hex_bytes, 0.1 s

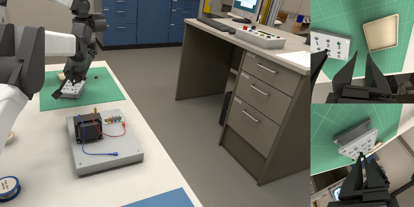R -276 398 808, -25 63 73, -93 -36 -1, 9. L -304 385 906, 1 100 -1, 0 1 100, 25. Camera 450, 4 50 86, 100 -8 0

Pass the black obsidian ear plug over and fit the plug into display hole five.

7F07F77FD7FA7EE7FFF27800800800800800800ABA
